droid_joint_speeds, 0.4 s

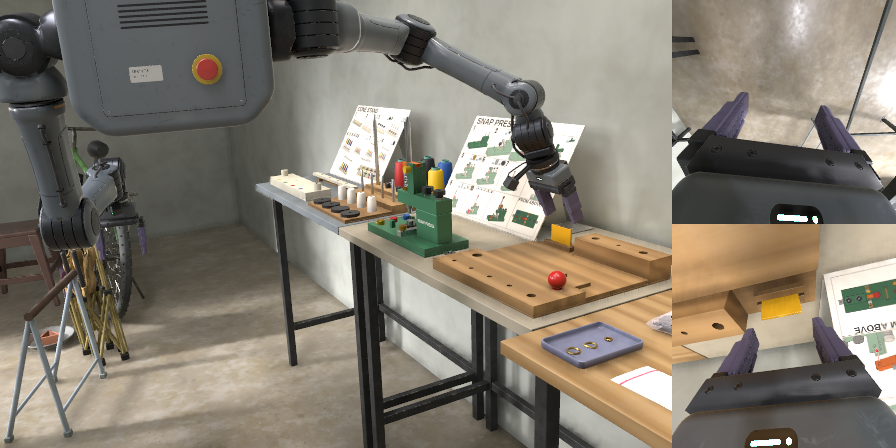R joints 86 45 122 87 46 -21 -141, 117 -805 887, 9 -41 -91, 98 21 0, 76. L joints 6 0 -4 95 2 -101 2, 468 220 821, 0 0 -100, 0 100 0, 94. Torso joints 480. Base. Camera -1126 -71 1268, 95 -16 -26, -19 -98 -7

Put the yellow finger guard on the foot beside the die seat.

[-0.02, 0.02, 0.00, -0.03, 0.01, -0.03, -0.04, 0.19, 0.00, 0.00, 0.00, 0.00, 0.00, 0.00, 0.00, 0.00, 0.000, 0.000, 0.000, 0.000]
